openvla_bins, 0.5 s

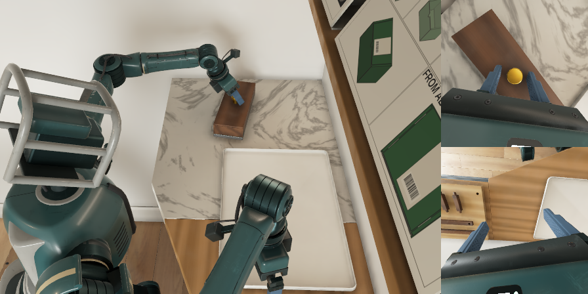R 73 237 861, 0 76 65, -27 -63 73, 110. L 52 -172 1604, 43 51 74, 48 57 -67, 51. Base. Camera 986, 0 -76 -65

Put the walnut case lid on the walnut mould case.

128 128 128 128 128 128 255 120 83 83 128 128 128 185 128 128 128
